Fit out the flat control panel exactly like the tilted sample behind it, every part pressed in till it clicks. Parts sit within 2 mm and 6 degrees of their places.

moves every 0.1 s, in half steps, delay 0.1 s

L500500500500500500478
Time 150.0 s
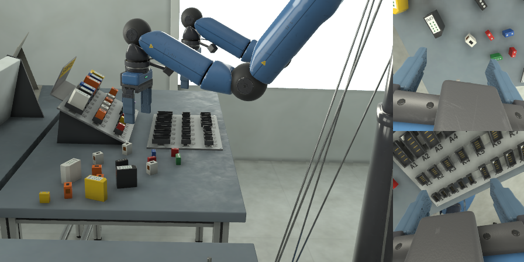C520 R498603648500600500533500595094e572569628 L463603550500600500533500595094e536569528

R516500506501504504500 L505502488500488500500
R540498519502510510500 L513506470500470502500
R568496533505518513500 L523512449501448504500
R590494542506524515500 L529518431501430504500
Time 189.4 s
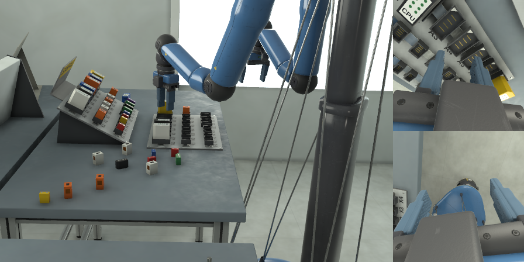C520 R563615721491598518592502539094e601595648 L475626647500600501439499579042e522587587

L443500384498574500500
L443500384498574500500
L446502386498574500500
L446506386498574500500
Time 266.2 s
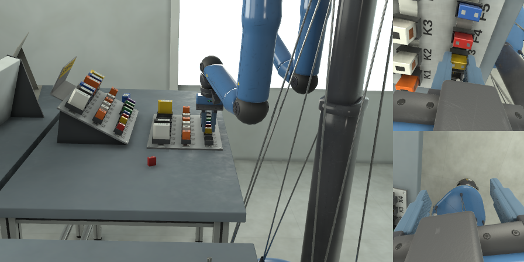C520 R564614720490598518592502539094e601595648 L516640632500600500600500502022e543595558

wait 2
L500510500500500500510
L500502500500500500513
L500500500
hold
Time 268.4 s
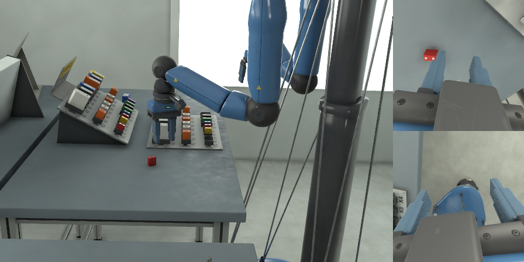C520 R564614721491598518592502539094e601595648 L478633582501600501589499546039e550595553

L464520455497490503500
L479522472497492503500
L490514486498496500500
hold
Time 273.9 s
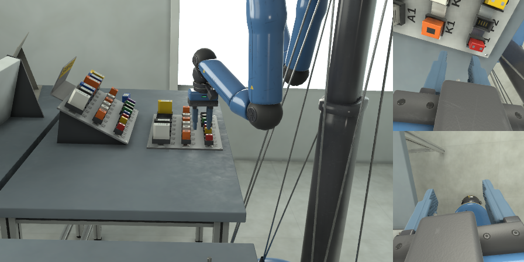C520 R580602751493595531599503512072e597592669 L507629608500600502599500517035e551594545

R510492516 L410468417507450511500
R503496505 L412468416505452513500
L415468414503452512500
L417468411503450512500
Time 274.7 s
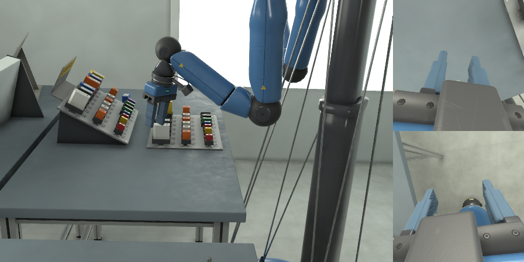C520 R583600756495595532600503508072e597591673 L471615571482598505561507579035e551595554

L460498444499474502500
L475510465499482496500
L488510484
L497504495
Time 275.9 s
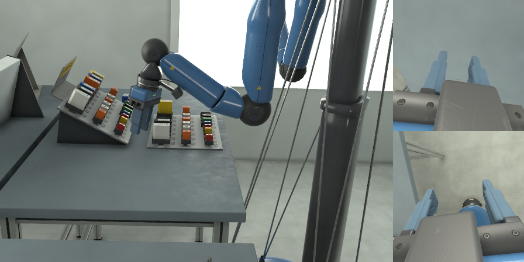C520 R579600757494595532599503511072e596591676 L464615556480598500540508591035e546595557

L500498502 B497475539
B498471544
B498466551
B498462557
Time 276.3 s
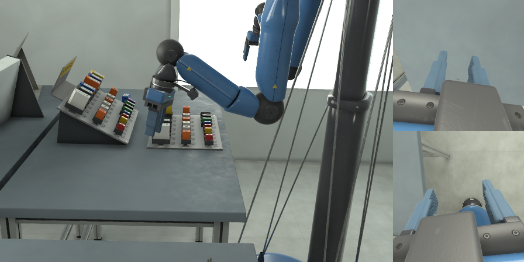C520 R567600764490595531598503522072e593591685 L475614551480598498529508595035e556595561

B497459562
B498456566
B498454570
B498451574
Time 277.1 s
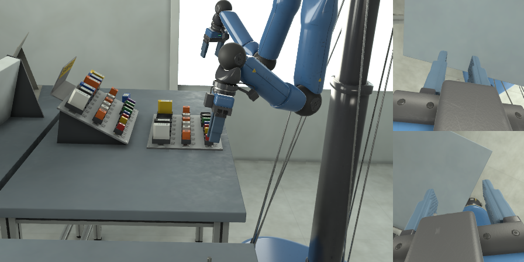C520 R516600775479595524580503560072e572591713 L519615543483598490488508599035e590595585

B497445583
B498445583
B498446582
B498447580
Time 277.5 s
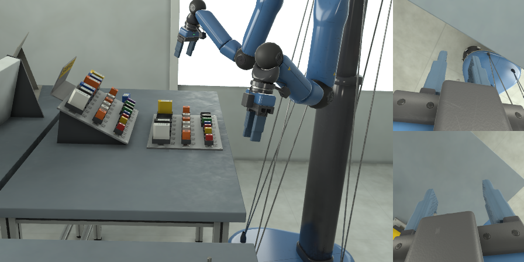C520 R485600771473595518562503578072e554591725 L547614547486598486463508593035e604595606

B498449578
R500500498 B498450576
B497452572
B497455569
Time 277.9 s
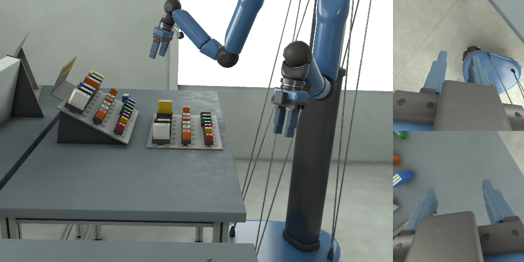C520 R456600760470595511542503591072e535591732 L570614558490598483442508581035e612595628

B498458564
B498461559
B497465553
B497469548
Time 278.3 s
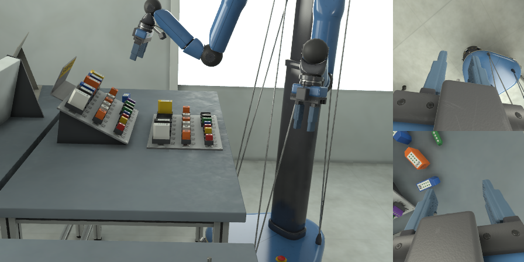C520 R436600747468595505523503597072e519591735 L587614571493598481427508568035e614595648

B498473542
B498477536
B498481528
B499486521
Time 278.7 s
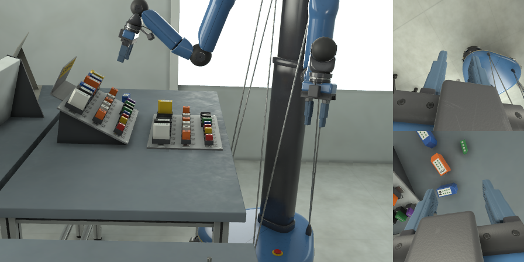C520 R424600735468595500510503599072e508591734 L597614580496598480419508558035e614595661

B500491514
B500496507
hold
hold
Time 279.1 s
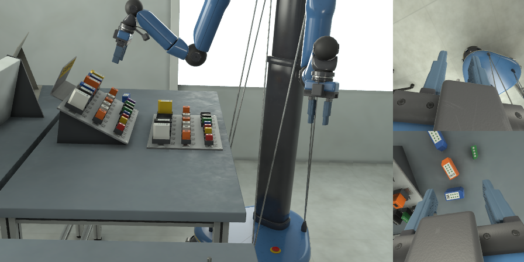C520 R420600731468595499506503600072e504591734 L600614584497598480416508554035e613595665

hold
hold
hold
hold
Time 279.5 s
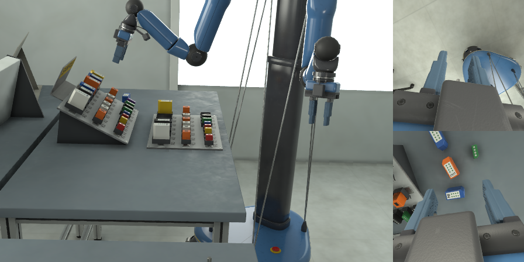C520 R420600730468595499506503600072e504591733 L601615584497598480416508554035e613595665

hold
hold
R511524493500500492500
R522552489500500484500
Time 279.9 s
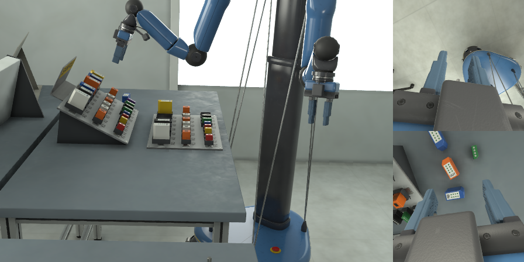C520 R420600731468595499506503600072e504591734 L600615584497598480416508554035e613595665

R533576482500498475500
R538592476501498469500
R536590477501498469500
R533576482502498473500
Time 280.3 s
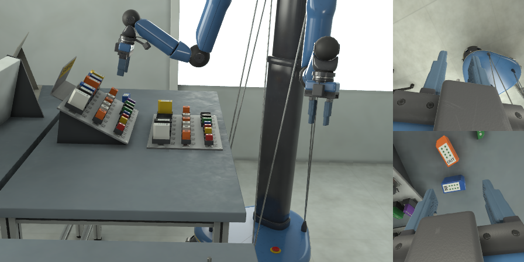C520 R426616727485599499505502600072e507592733 L600614584497598480416508554035e613595665

R525556486502500481500
R518538489500500492500
R509520496500500498500
hold
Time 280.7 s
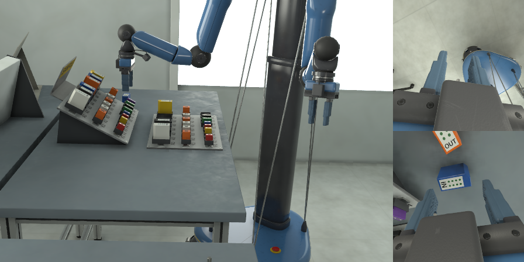C520 R432629723500600500505500600072e508592732 L600615584497598480416508554035e613595665

hold
hold
hold
R493520496
R489540490
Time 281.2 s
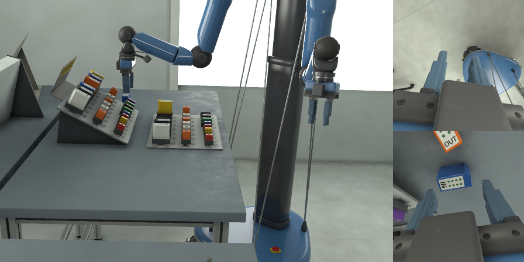C520 R432630723500600500505500600072e509592732 L600615584497598480416508554035e613595665

R492546492
R497540497500500500460
R500524500500500500460
R500506502500500500460
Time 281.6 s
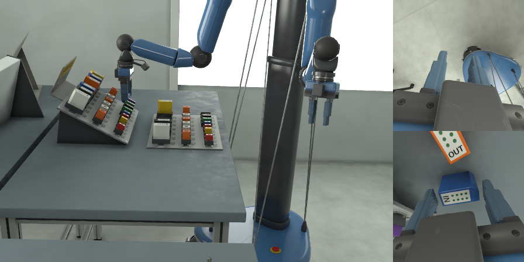C520 R431639722500600500505500600072e509592732 L600615584497598480416508554035e613595665

hold
R500498500500500500460
R500500500500500500460
R502496500500498500490
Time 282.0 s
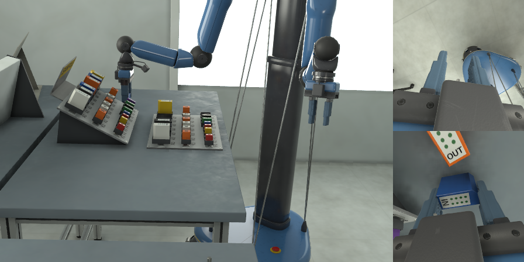C520 R431640722500600500505500600055e509592732 L600615584497598480416508554035e613595665

R505472495500494500490
R510444489500490502490
R525416477499478513500
R545406464497462521500
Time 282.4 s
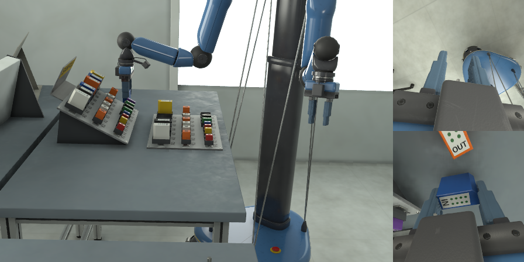C520 R431634721499600500500500600055e509592732 L600614584497598480416508554035e613595665

R566424443499440521500
R581454425502422516500
R587474417505414513500
R586482415504412509500
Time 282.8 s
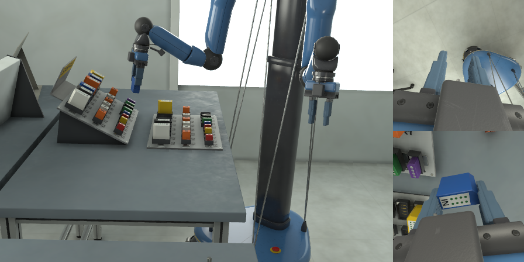C520 R445618709485599496459497591055e522595732 L600615584497598480416508554035e613595665

R586492415505410505500
R585498416507410502500
R584502414507410502500
R581508417507414502500
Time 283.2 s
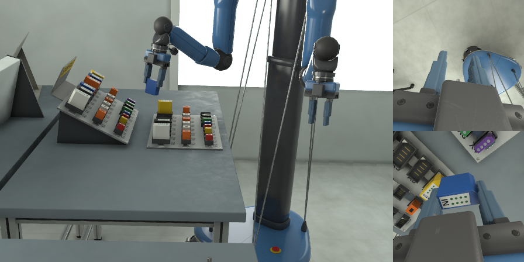C520 R463615691484598491412490546055e532595735 L600615584497598480416508554035e613595665

R557538437511438493500
R530566462517466484500
R508568482516486482500
R498550492513494487500
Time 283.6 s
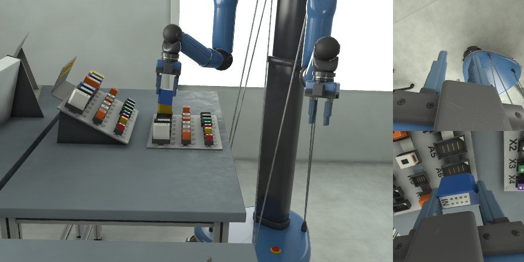C520 R476623677493600494400493501055e530595735 L601615584497598480416508554035e613595665

R498526499506498492500
R502506500501500498500
hold
R502498500
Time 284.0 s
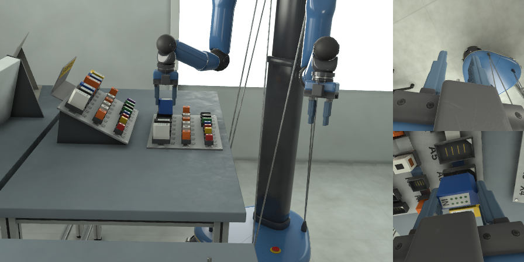C520 R475630676500600500400500498055e528595732 L600615584497598480416508554035e613595665

R498502500
R494510501
R492518502
R496516501
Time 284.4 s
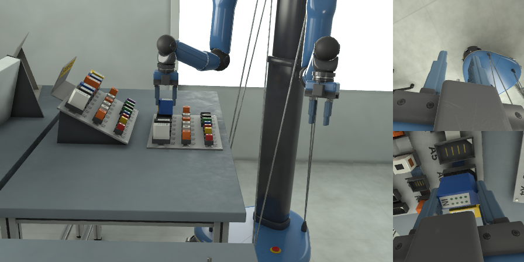C520 R475631676500600500400500498055e528595732 L600615584497598480416508554035e613595665

R500512500
R500512500
R502516501
R500522502
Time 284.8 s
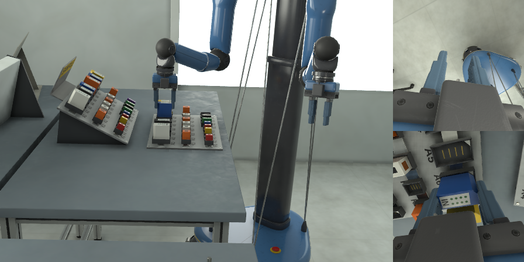C520 R474634676500600500400500498055e528595732 L600614584497598480416508554035e613595665

R500526502
hold
R502518501
R502518501502500500500
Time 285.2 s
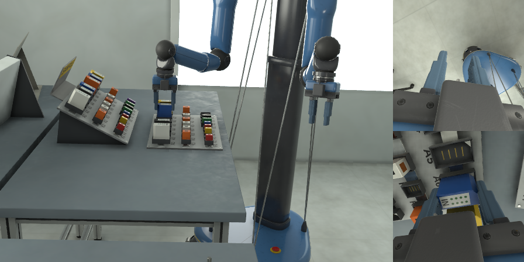C520 R474635676500600499400500498055e528595732 L601615584497598480416508554035e613595665

hold
R502516501502500500510
R500508502500500500509
R500502502500500500513
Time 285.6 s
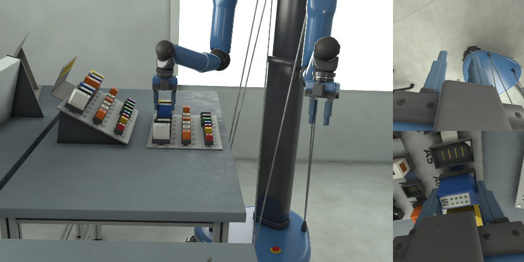C520 R474635676500600500400500498055e528595732 L601615584497598480416508554035e613595665

R500500500
hold
hold
R502492501
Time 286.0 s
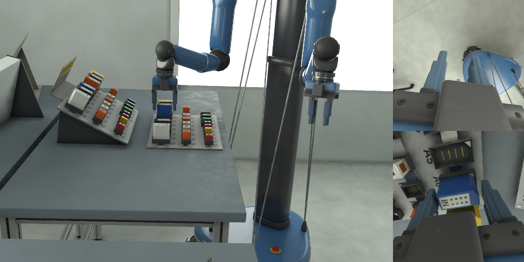C520 R474636676500600500400500498068e528595732 L600615584497598480416508554035e613595665

R500468502497500503500
R493444504493500506504
R461442526494496510500
R428456552495492512500
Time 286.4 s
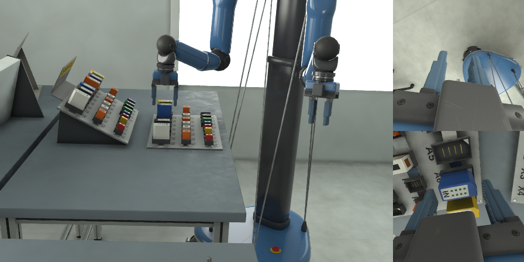C520 R474629677498600497400497498072e528595733 L600614584497598480416508554035e613595665

R409476567498490507500
R401492574503488503500
R397500574504488501500
R397502574506488501500
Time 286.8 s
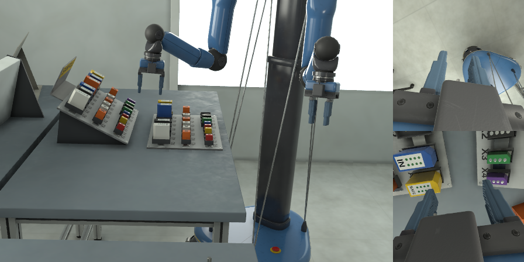C520 R456623690493600495401492491072e524595730 L600614584497598480416508554035e613595665

R399502574508488498500
R399502574507490496500
R399504574504490493500
R401506574504488491500
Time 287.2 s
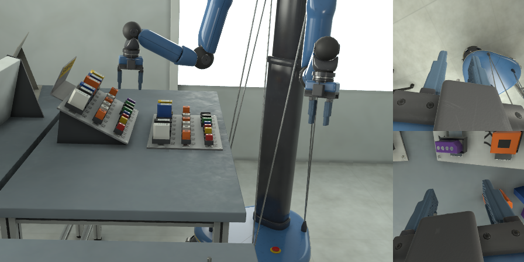C520 R434623706495600498402495482072e508592728 L600615584497598480416508554035e613595665

R409514567504488493500
R425520555501492498500
R447524537500494502500
R470526522
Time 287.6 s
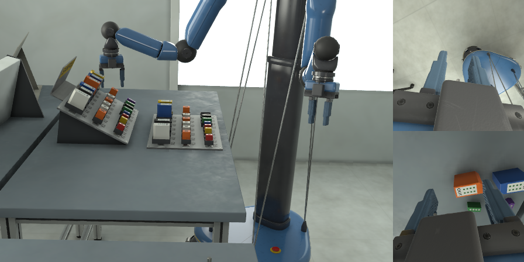C520 R414626720501600500403501474072e491586730 L600614584497598480416508554035e613595665

R488516511
hold
R498500500
hold
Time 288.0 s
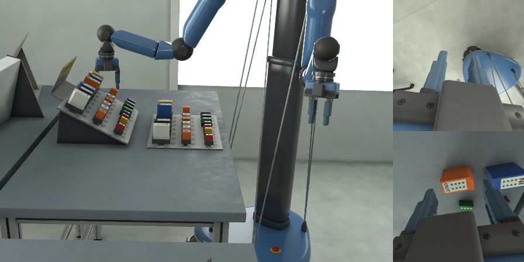C520 R410629723500600500404500473072e489585731 L600615584497598480416508554035e613595665

R500504500
R502524500
R504544501
R502546501
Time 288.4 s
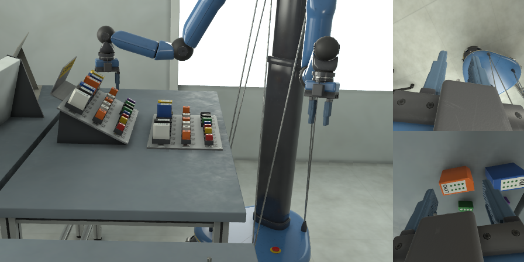C520 R410632723500600500404500473072e489585731 L600615584497598480416508554035e613595665

R500538502500500500460
R500522500500498500460
R500506500500500500460
R500498500500500500500
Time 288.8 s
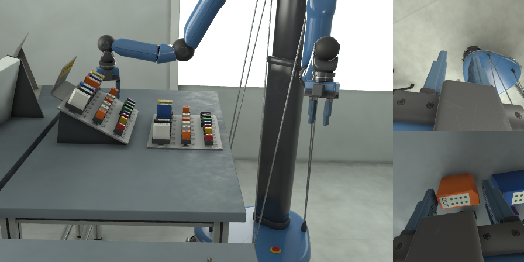C520 R411640723500600500404500472072e490585731 L600615584497598480416508554035e613595665

R500498500500500500460
R500500500500500500460
R502496500500500500490
R514478499500500500490
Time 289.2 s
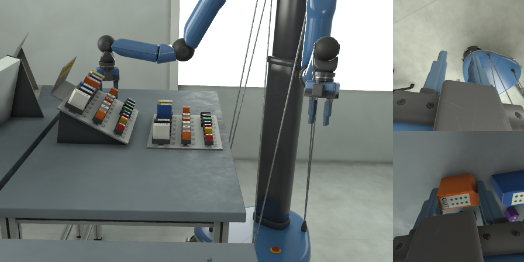C520 R411640723500600500404500473055e490585731 L600615584497598480416508554035e613595665

R534458494500502500490
R563450487500506500500
R589448478500508500500
R605450468498508507500
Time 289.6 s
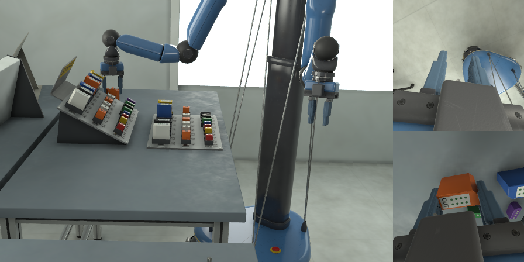C520 R418633722500600500403500475055e496588731 L600614584497598480416508554035e613595665

R610450461496508515500
R608450453494508518500
R603450448492508516500
R596462438490510511500
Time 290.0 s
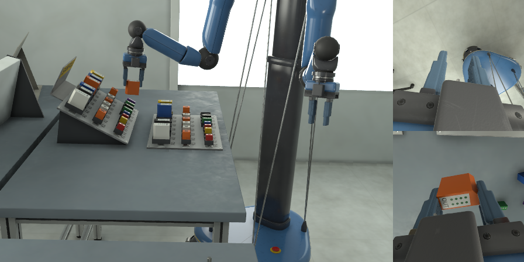C520 R441621714489599498403489481055e519594732 L600615584497598480416508554035e613595665

R589478427489510505500
R581492417490510500500
R572498406491510496500
R562500399490508494500
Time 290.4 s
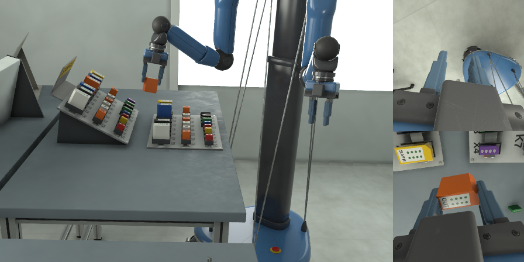C520 R461616698483598492402482489055e533595736 L600615584497598480416508554035e613595665

R553502395490508492500
R543506391492508492500
R534516395498508490500
R520544421508506484500
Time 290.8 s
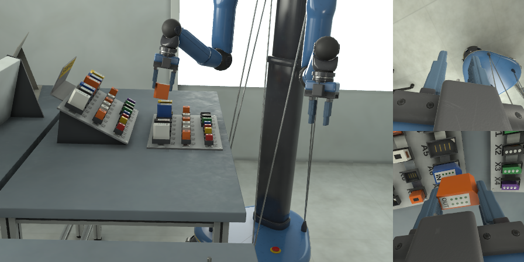C520 R472616676487598488401486496055e530595734 L600614584497598480416508554035e613595665

R505570453518502479500
R497568478517500484500
R498548492510500491500
R500524500
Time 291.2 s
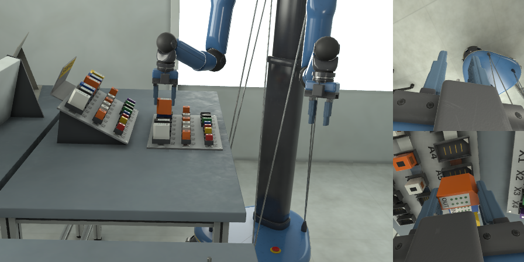C520 R475628664499600498400499498055e523594725 L600615584497598480416508554035e613595665

hold
hold
hold
R500504500
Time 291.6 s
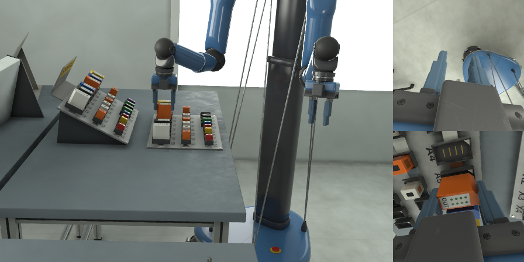C520 R475631664500600500400500498055e523594725 L600614584497598480416508554035e613595665

R500508500
R500510500
R502512500
R502514501
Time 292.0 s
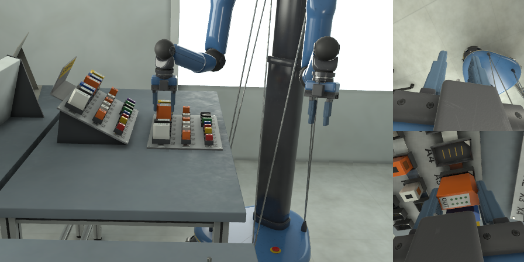C520 R475633664500600500400500498055e523594725 L600615584497598480416508554035e613595665

R500516500
R500522500
R500526500
hold
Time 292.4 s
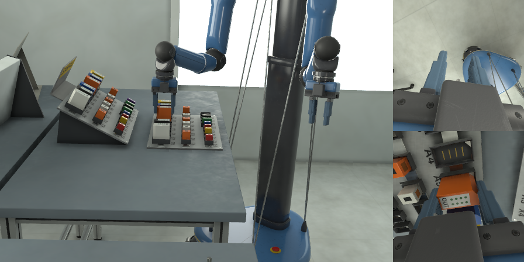C520 R475635664499600500400499498055e523594725 L601614584497598480416508554035e613595665

hold
R500510500502500500510
R500502500502500500513
R500500500500500500500
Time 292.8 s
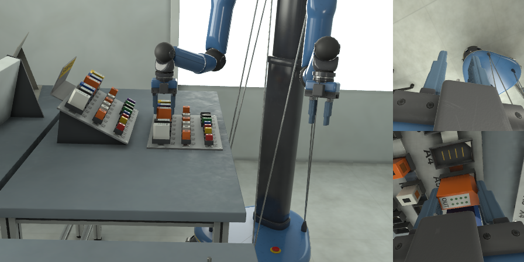C520 R475636664500600500400500498055e523594725 L601615584497598480416508554035e613595665

hold
hold
R502494501
R500470502499500502500
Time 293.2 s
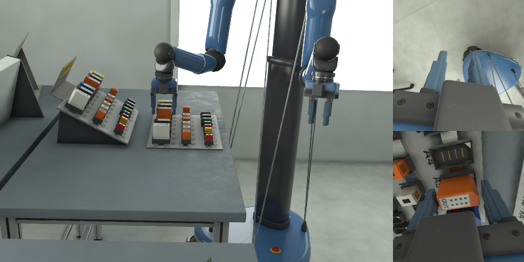C520 R475636664500600500400500498068e523594725 L600615584497598480416508554035e613595665

R494444510495500503504
R475442543492498508500
R453454579490494511500
R438474599496492509500
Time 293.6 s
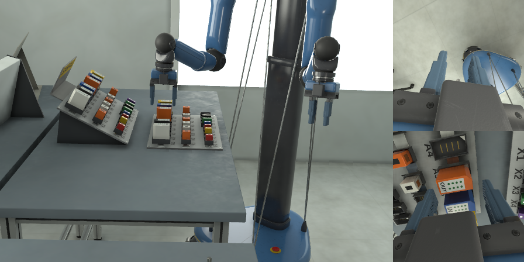C520 R472626668497600497400497497072e524594727 L600615584497598480416508554035e613595665

R428492604501492506500
R421500597505494503500
R413500591505492503500
R405502585506492501500
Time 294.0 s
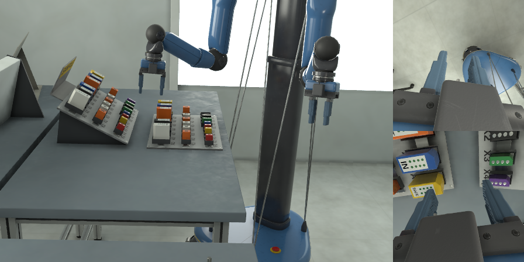C520 R458623689493600495401492492072e525595731 L600614584497598480416508554035e613595665

R400502578506492499500
R396502571507492496500
R390504566507492494500
R384506557504492493500
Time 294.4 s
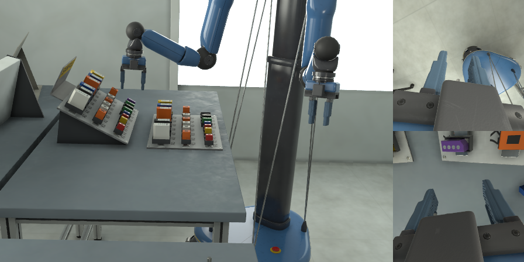C520 R436623706495600498401494485072e511593729 L600615584497598480416508554035e613595665

R382506547504492493500
R379506536503492495500
R379508529502492500500
R390510521500494502500
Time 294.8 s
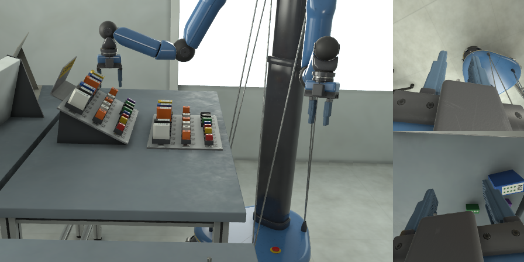C520 R411625716501600500402501479072e488584728 L600614584497598480416508554035e613595665

R407512514500494502500
R432516508
R458520504500498502500
R480514501
